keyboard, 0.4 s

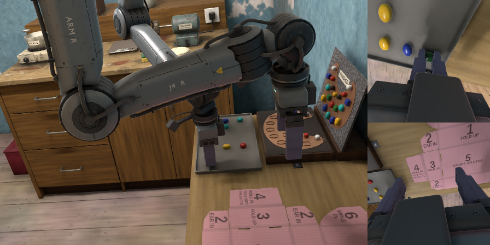R 157 408 630, 0 100 0, -7 0 -100, 94. L -5 585 842, 0 100 0, 6 0 -100, 15. Base. Camera 609, -6 48 88, 99 13 0

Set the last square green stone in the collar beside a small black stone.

L> d35 r31 w11 e1 x15
